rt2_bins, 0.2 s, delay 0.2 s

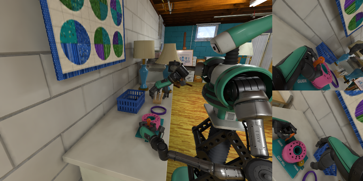R 387 32 230, 21 -20 -96, 94 33 13, 61, tips 15 8 124, 24 82 125, 6 86 125, -10 40 66, -21 39 59. L 422 148 100, 1 -100 -3, -100 -1 -2, 8, tips 18 -29 107, 18 -62 108, 6 -44 65, -10 -42 58, -22 -41 52. Base. Camera 303 800 548, 28 -90 -34, -96 -29 -1

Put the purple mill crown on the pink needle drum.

0 125 89 145 137 134 155 166 128 130 128 128 128 128 128 126 128 128 128 128 128 128 128 128 143 128 128 128 128 211 128 127 127 128 128 128 128 128 130 128 128 131 128 128 128 128 128 128
